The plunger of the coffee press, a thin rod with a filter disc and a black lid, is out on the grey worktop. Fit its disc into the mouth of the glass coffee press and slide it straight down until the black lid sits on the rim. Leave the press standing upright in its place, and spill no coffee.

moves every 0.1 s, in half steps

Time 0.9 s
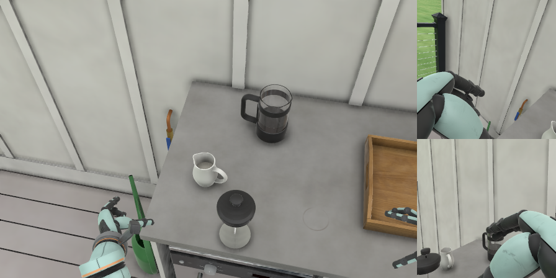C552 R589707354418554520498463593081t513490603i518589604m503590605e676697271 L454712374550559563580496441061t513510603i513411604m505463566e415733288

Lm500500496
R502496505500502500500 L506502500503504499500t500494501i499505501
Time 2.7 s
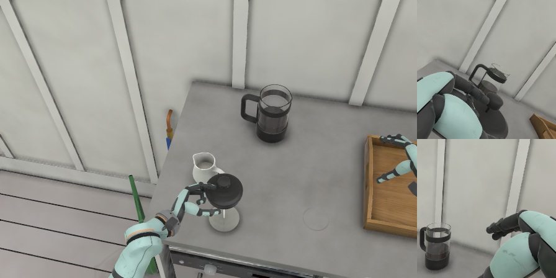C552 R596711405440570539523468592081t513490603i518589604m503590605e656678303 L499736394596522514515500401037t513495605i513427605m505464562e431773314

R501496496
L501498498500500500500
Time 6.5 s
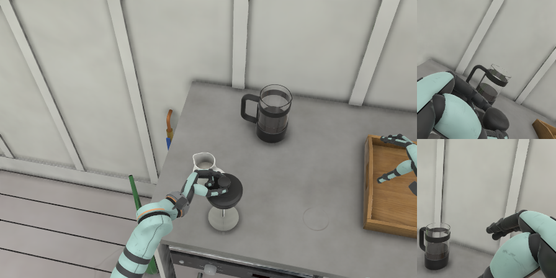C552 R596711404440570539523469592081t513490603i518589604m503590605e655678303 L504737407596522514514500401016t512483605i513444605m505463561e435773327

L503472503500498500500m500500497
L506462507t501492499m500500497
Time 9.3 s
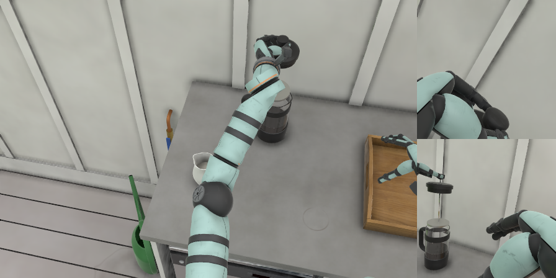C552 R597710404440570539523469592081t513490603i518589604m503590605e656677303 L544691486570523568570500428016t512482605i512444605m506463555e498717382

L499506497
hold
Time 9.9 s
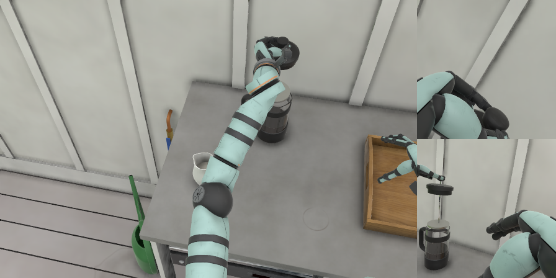C552 R597710404440570539523469592081t513490603i518589604m503590605e656677303 L544693486570523568570500428016t512482605i512444605m506463555e498718382

hold
L498496495
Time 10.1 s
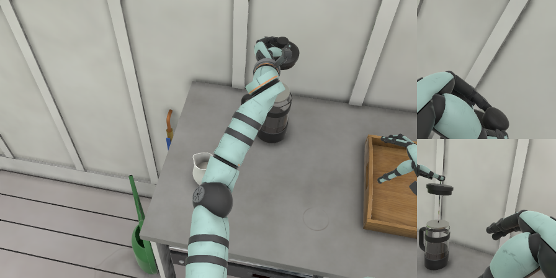C552 R597710404440570539523469592081t513490603i518589604m503590605e656677303 L544692486570523568570500428016t512482605i512444605m506463555e498718382

L497496492
hold
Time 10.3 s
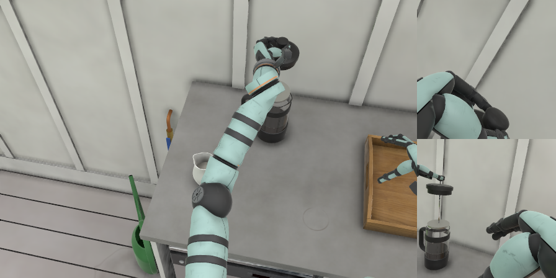C552 R597711404440570539523469592081t513490603i518589604m503590605e656677303 L544692486570523568570500428016t512482605i512444605m506463555e497718382

hold
hold
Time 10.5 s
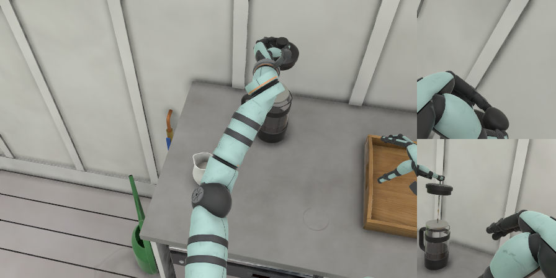C552 R597710404440570539523469592081t513490603i518589604m503590605e656677303 L544692486570523568570500428016t512482605i512444605m506463555e497718382

L498496495
hold
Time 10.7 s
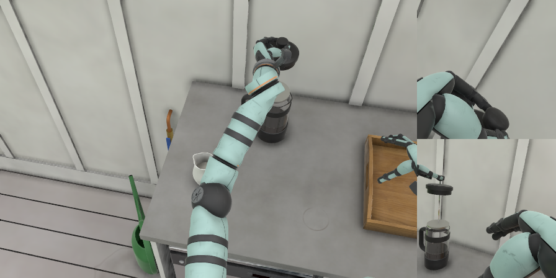C552 R597710404440570539523469592081t513490603i518589604m503590605e656677303 L543692486570523568570500428016t512482605i512444605m506463555e497718382

L498496493
L498498493
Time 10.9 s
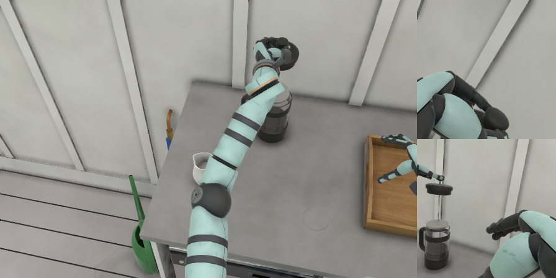C552 R597710404440570539523469592081t513490603i518589604m503590605e656677303 L544692485570523568570500428016t512482605i512444605m506463555e497719382

L498500493
hold
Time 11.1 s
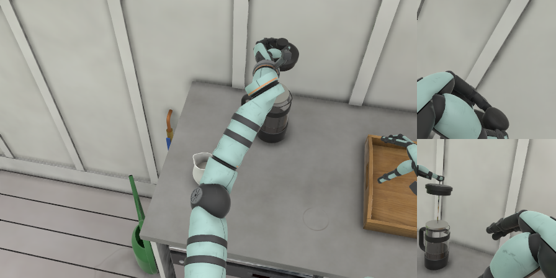C552 R597710404440570539523469592081t513490603i518589604m503590605e656677303 L544693485570523568570500428016t512482605i512444605m506463555e496719382

hold
hold
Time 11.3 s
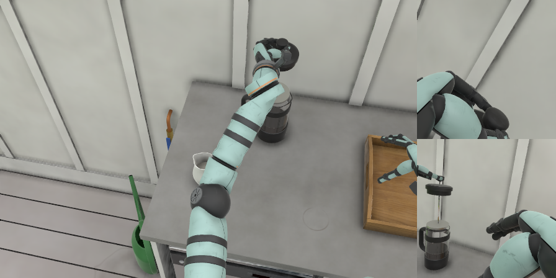C552 R597710404440570539523469592081t513490603i518589604m503590605e656677303 L543693485570523568570500428016t512482605i512444605m506463555e496719382

L500498496
hold
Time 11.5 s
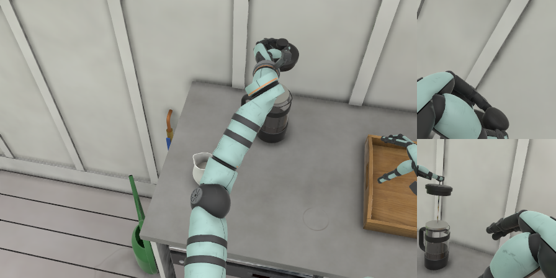C552 R597710404440570539523469592081t513490603i518589604m503590605e656677303 L544693485570523568570500428016t512482605i512444605m506463555e496719382

L500498496
L501498496
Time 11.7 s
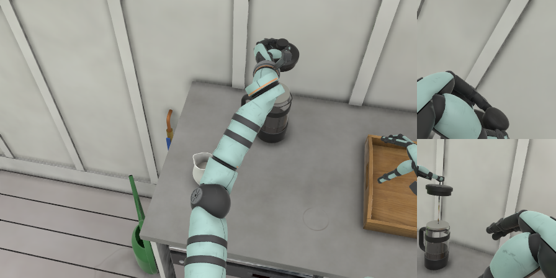C552 R597710404440570539523469592081t513490603i518589604m503590605e656677303 L544693485570523568570500428016t512482605i512444605m506463555e496720382

L501500496
L500502496
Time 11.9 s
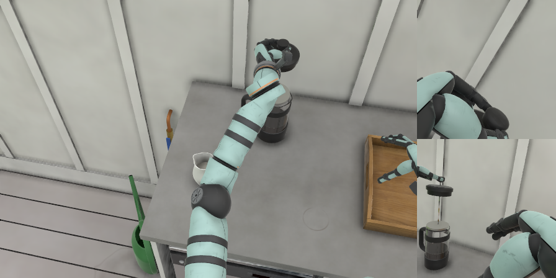C552 R597710404440570539523469592081t513490603i518589604m503590605e656677303 L544694485570523568570500428016t512482605i512444605m506463555e497720382

L500504496
L497504497
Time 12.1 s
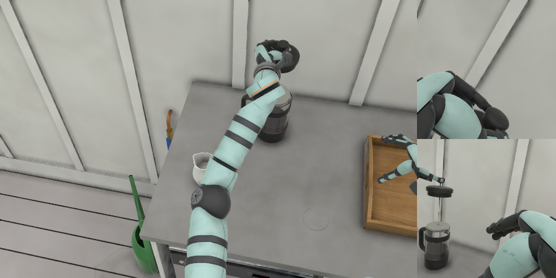C552 R597710404440570539523469592081t513490603i518589604m503590605e656677303 L544695485570523568570500428016t512482605i512444605m506463555e497720382

L497504497
L500502496
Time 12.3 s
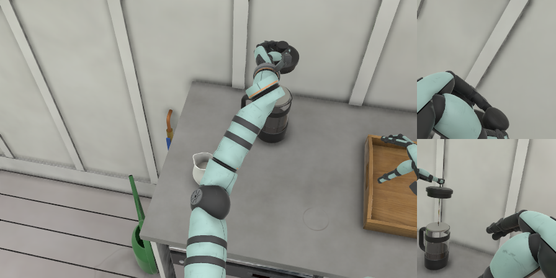C552 R597711404440570539523469592081t513490603i518589604m503590605e656677303 L544695485570523568570500428016t512482605i512444605m506463555e496721382

hold
hold
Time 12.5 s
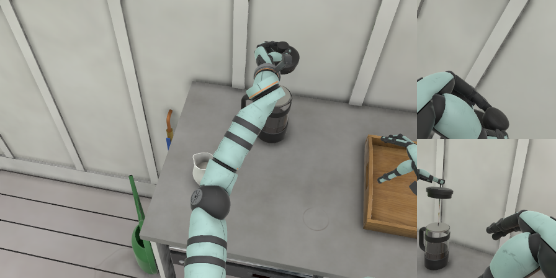C552 R597710404440570539523469592081t513490603i518589604m503590605e656677303 L544696485570523568570500428016t512482605i512444605m506463555e496721382

hold
L498508495
